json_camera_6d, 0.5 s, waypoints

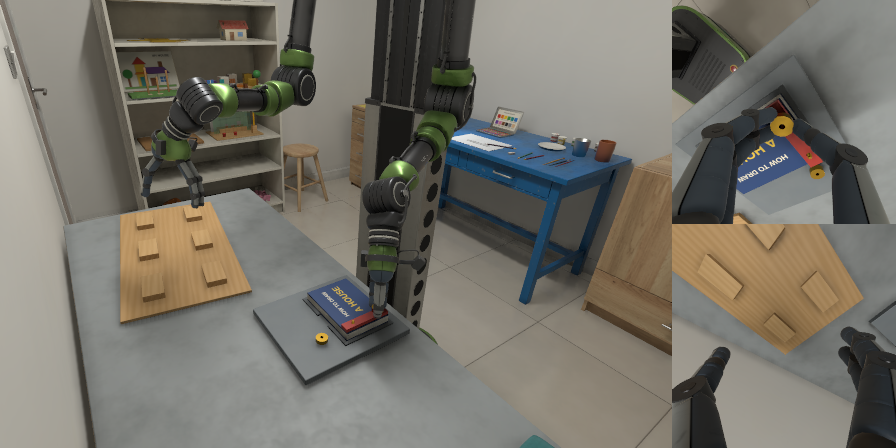R -388 -66 951, -12 95 30, 96 18 -20, 122, tips 0 -70 146, 12 69 147, -12 69 147. L 89 175 856, -2 88 47, -11 47 -88, 15, tips 0 17 145, 12 -16 147, -12 -16 147. Base. Camera 611, 2 -89 -46
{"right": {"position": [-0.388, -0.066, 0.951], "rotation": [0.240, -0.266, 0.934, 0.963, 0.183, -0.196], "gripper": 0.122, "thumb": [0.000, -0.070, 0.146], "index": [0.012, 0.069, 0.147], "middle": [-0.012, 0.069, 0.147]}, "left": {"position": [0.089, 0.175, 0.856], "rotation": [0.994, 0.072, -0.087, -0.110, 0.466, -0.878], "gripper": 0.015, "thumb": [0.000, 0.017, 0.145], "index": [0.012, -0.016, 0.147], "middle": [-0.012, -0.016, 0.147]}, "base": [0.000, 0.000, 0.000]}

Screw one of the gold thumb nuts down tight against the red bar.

{"right": {"position": [-0.388, -0.066, 0.951], "rotation": [0.240, -0.266, 0.934, 0.963, 0.183, -0.196], "gripper": 0.122, "thumb": [0.000, -0.069, 0.146], "index": [0.012, 0.068, 0.147], "middle": [-0.012, 0.069, 0.147]}, "left": {"position": [0.089, 0.175, 0.855], "rotation": [0.940, 0.176, -0.293, -0.341, 0.422, -0.840], "gripper": 0.001, "thumb": [0.000, 0.010, 0.143], "index": [0.012, -0.012, 0.146], "middle": [-0.012, -0.009, 0.145]}, "base": [0.000, 0.000, 0.000]}
